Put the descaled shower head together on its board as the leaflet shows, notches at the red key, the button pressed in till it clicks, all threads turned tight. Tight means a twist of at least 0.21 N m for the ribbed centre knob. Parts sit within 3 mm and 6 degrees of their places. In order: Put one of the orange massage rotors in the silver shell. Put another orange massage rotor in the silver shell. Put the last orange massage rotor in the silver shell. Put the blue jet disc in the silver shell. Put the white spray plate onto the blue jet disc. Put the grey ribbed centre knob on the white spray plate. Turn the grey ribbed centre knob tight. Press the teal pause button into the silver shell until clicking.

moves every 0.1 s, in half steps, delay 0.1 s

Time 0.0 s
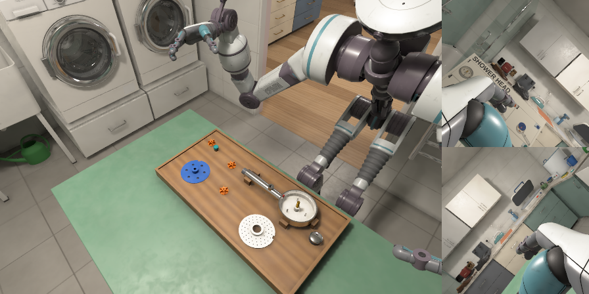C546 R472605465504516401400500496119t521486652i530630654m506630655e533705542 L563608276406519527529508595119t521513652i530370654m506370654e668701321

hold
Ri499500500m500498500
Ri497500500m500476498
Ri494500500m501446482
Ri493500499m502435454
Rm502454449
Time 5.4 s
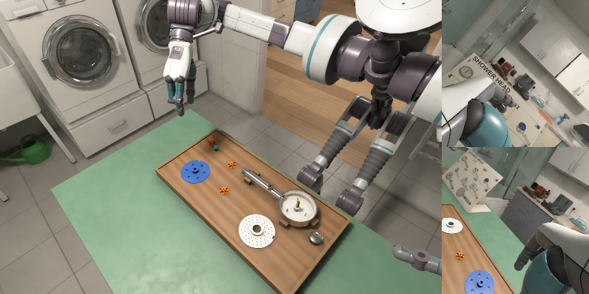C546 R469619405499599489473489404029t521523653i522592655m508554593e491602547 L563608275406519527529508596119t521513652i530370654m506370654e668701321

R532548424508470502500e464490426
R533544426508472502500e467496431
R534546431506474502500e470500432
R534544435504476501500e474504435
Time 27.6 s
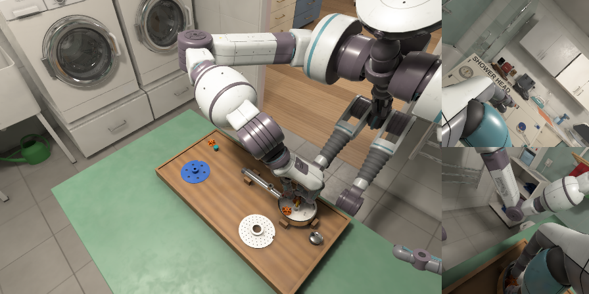C546 R547662353501600500593499464007t522538653i524576655m509556578e474604461 L563608276406519527529508595119t521513652i530370654m506370654e669701322

R500484500t500496500i499504500
R500468500t500491500i499509499m500498504
R500450500t500490500i499507499m500499504
R500444500t500496500m500499509
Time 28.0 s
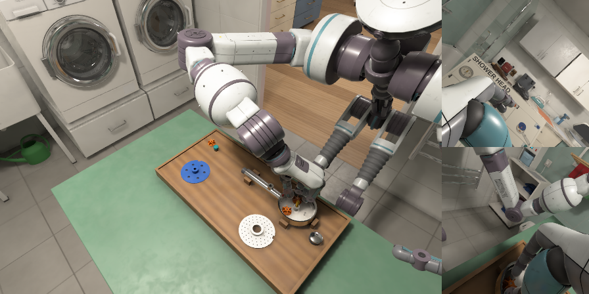C546 R547659353501600500593499464014t522534653i523581655m509555579e475602461 L563608275406519527529508595119t521513652i530370654m506370654e669701322

R500450500t500501500m500499509
R500462500t499503500i500499500m499500508
R500480500m499500504
R500492500m500501503
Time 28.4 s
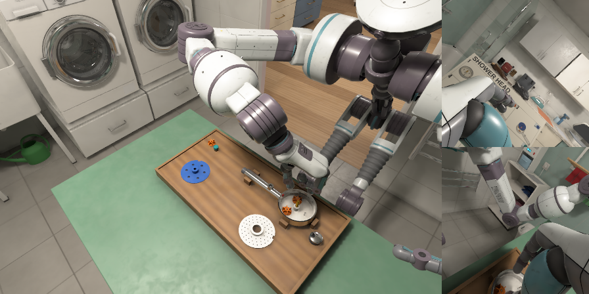C546 R547648353501600500593499464018t522531653i523585654m509554590e475597461 L563608276406519527529508595119t521513652i530370654m506370654e669701322

hold
Rm500500501
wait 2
R498500501
R495500503499502502500
R493502504501502502500
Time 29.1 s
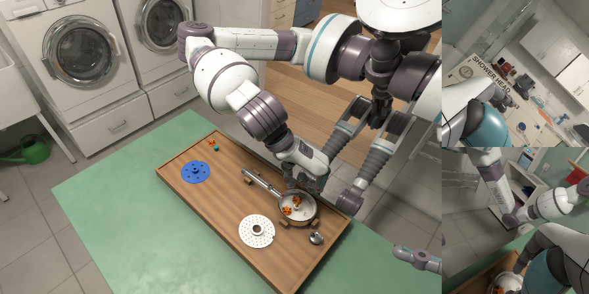C546 R547647353501600500593499464017t521532653i523584654m509554593e475596461 L563608276406519527529508595119t521513652i530370654m506370654e669701322

R493500504501502502500
R490500505503504505500
R486500506503504505500
R485500508503504505500
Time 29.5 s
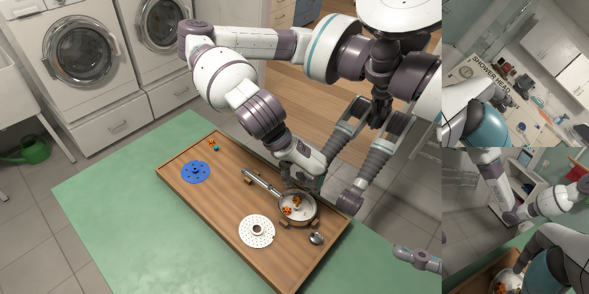C546 R545648354499600501592502462017t521532653i523584654m509554593e475595463 L563608276406519527529508595119t521513652i530370654m506370654e669701322

R483500509503506505500
R478500510502506507500e504474514
R475500513504506507500
R475498513503508509500
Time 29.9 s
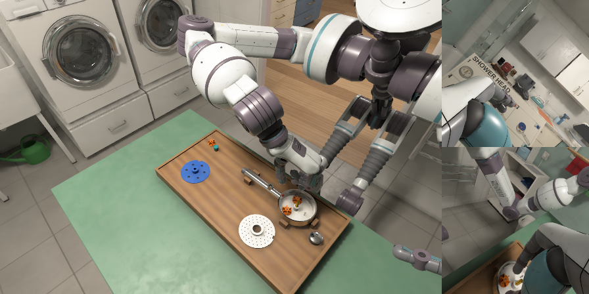C546 R541648356495600503591506459017t521532653i523584654m509554593e476592465 L563608276406519527529508595119t521513652i530370654m506370654e669701322

R473496515503508509500e502474520
R469498518503510509500e506466521
R467498519505510510500e506466523
R464498520505512510500e505474525
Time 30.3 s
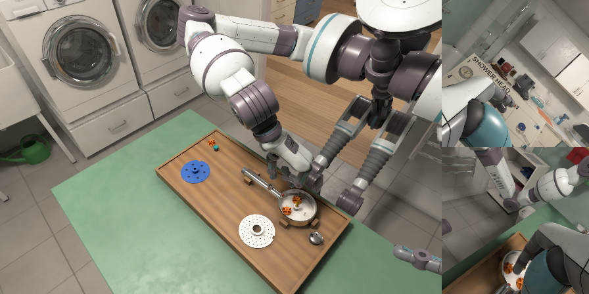C546 R535647359489599506588513454017t521532653i523584654m509554593e476586469 L563608276405519527529508595119t521513652i530370654m506370654e669701322

R461492519505512512500e506468527
R459496523505512512500e508466530
R458492527505512512500e510464528
R458490529505514512500e510464535
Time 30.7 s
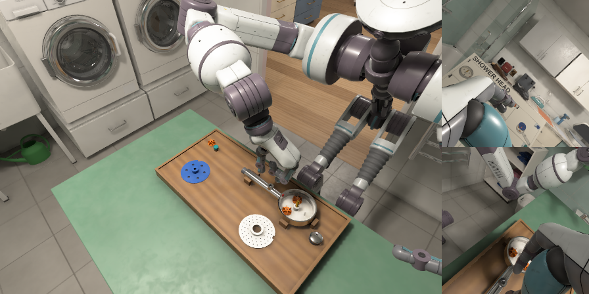C546 R527647364482598511582521447017t521532653i523584654m509554593e478580475 L563608275406519527529508595119t521513652i530370654m506370654e669701322

R455490530504516514500e512464537
R453490532504516514500e512466537
R450488535505518512500e513466540
R449486537505518512500e517460541
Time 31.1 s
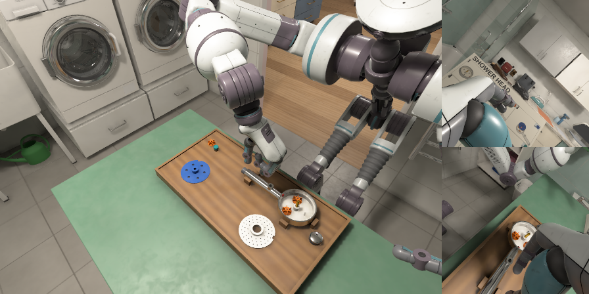C546 R517645370475595516574530439017t521532653i523584654m509554593e480573482 L563608276406519527529508595119t521513652i530370654m506370654e669701322

R450486539504518514500e517464541
R449484543504520514500e518466545
R449482545505520512500e519468548
R448482547503520511500e520468550
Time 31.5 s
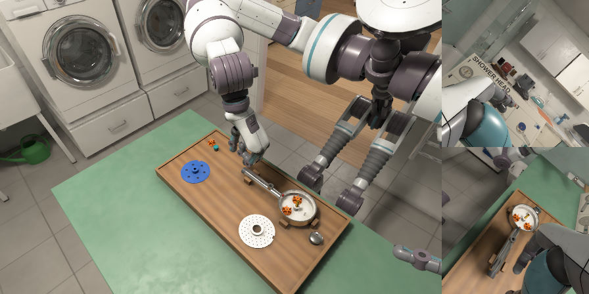C546 R506642379469592522562537431017t521532653i523584654m509554593e483566492 L563608275406519527529508595119t521513652i530370654m506370654e669701322

R449482549502522513500e522470553
R449480551502524513500e523470553
R450480554503524511500e523476553
R451480556501522511500e525478556
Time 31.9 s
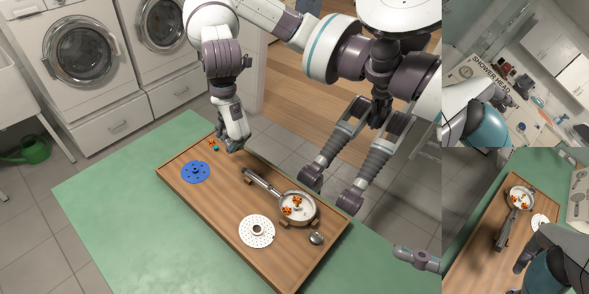C546 R495638389466589529547543423017t521532653i523584654m509554593e487560503 L563608276406519527529508595119t521513652i530370654m506370654e669701322

R453482559501522511500e525480556
R455482559501524511500e527480556
R457482560499526510500e527486556
R458482562499526510500e528490559
